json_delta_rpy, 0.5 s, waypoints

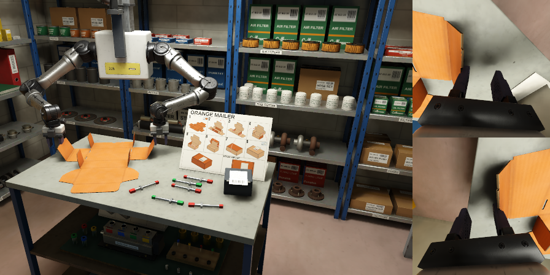R 485 -273 67, 0 -3 -100, -12 99 -3, 45. L 421 267 67, -1 3 -100, -12 99 4, 44. Base. Camera 1986 533 759, -92 -1 -39, -2 100 2

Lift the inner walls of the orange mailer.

{"right": {"position": {"x": -7.1, "y": 54.3, "z": 38.2}, "rotation": {"roll": -0.2, "pitch": 0.1, "yaw": -0.1}}, "left": {"position": {"x": 5.5, "y": -53.9, "z": 37.9}, "rotation": {"roll": 0.1, "pitch": 0.0, "yaw": 0.1}, "grip": 0.48}, "base": {"forward": 0.0, "left": 0.1, "turn_left": 0.0}}
